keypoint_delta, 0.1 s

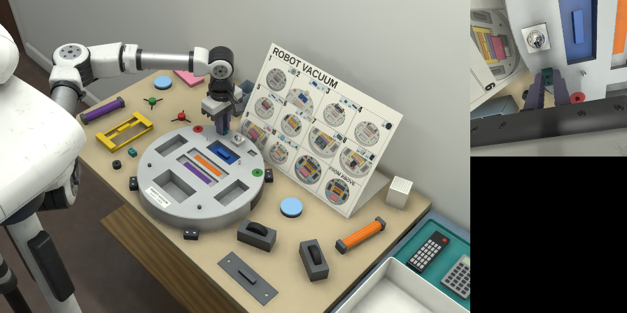R -37 1030 1112, 0 100 0, -71 1 -70, 15. Base. Camera 1906, 0 72 70, 100 0 0

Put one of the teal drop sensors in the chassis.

R500506500495500494506500506 B500500500
